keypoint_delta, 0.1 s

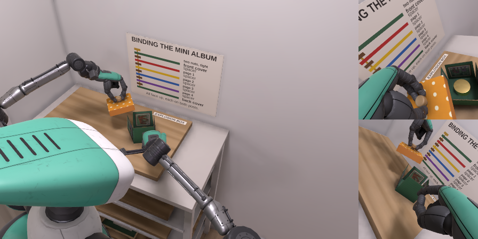R -83 803 730, -4 97 25, -13 -25 96, 0, tips 32 78 94, 29 110 122, 6 40 64, -10 38 59, -22 38 54. L -223 754 975, 18 98 -10, -80 9 -59, 14, tips 15 -31 124, 24 -60 125, 6 -59 125, -10 -43 56, -22 -42 51. Base. Camera 925, 2 66 75, 100 -2 0

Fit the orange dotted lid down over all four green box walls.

Rt500500500i500500500m500500500r500500500l500500500 L535496481515498503496499484t502483495i499509497m499506497r500500500l500500500 B500500500
